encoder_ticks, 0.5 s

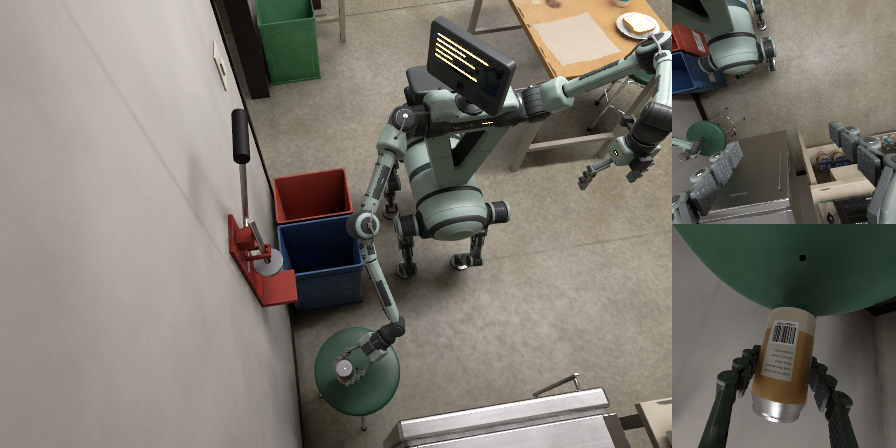R joints 71 33 -114 51 -148 67 -59, 716 -517 566, 36 -78 -52, 91 41 1, 63. L joints 158 35 -129 86 -40 103 -143, 467 215 1115, 0 0 -100, 0 100 0, 116. Torso joints 240. Camera 1014 -516 2095, -49 3 -87, 15 99 -5
2855,2429,755,2630,364,2813,1374,63,3848,2448,577,3028,1593,3223,426,116,240

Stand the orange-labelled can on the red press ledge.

3000,2580,760,2909,372,2967,1338,57,3848,2448,577,3028,1593,3223,426,116,240
